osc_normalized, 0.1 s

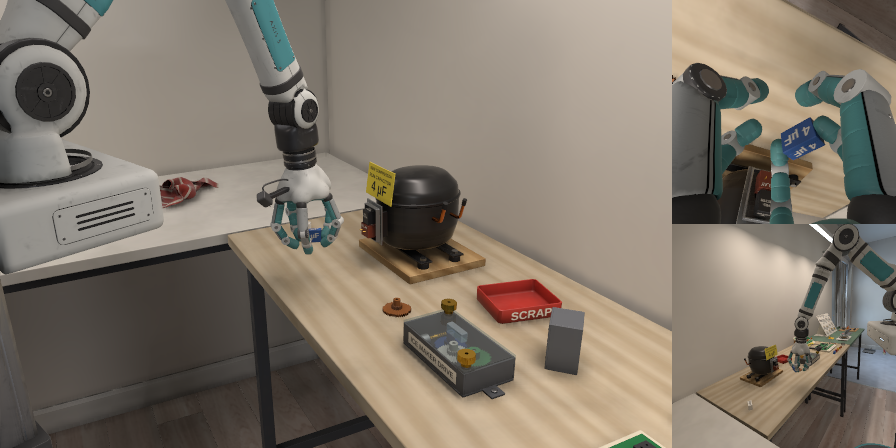R 518 7 105, 8 -3 -100, 76 65 4, 53, tips 0 -34 145, 28 -9 144, 24 26 145, -24 25 145, -28 -9 143. Base. Camera -208 -804 550, 65 67 -36, 71 -71 -3

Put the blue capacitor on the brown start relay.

[0.077, 0.034, -0.001, 0.014, -0.037, -0.217, 0.51, 0.000, 0.000, 0.000, 0.000, 0.000, 0.000, 0.000, 0.000, 0.000, 0.000, 0.000, 0.000, 0.000, 0.000, 0.000, 0.000, 0.000, 0.000]
